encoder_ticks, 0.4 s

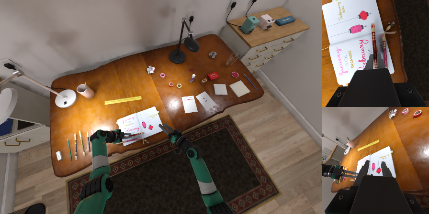R joints -9 -9 94 47 -35 -7, 390 -38 153, 71 53 -46, 13 -75 -65, 36. L joints 17 23 52 -155 79 72, 369 206 42, 8 -41 -91, -99 -9 -5, 11. Torso joints 457. Base. Camera 255 -7 838, 36 -4 -93, -12 -99 0
1951,1950,3116,2577,1649,1967,36,2240,2305,2644,286,2945,2866,11,457,0,0,2048

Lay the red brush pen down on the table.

1952,1950,3116,2579,1649,1964,36,2239,2332,2552,291,2888,2837,0,457,0,0,2048
